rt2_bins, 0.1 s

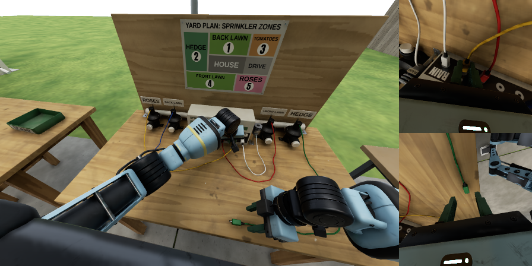R 311 -122 78, 1 38 -92, -100 1 -1, 44. L 646 -69 58, 39 -23 -89, 1 97 -25, 15. Base. Camera 173 14 543, 71 12 -69, 17 -99 0

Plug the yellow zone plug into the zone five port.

0 128 128 128 128 128 128 154 131 128 128 128 128 128 255 128 128 128
